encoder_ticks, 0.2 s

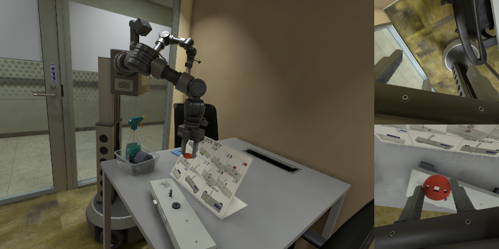R joints 104 63 -129 79 -65 11 -133, 482 -589 966, 0 1 -100, 86 -51 0, 45. L joints -15 138 18 106 -70 43 129, 426 468 1283, 0 0 -100, 0 -100 0, 110. Torso joints 830. Base. Camera 464 -1387 1313, 0 97 -26, 99 3 10
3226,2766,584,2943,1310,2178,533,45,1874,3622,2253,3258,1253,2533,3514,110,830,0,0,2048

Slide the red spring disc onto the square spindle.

3144,2810,643,2885,1322,2158,461,35,1874,3621,2253,3259,1253,2532,3516,110,831,0,0,2048
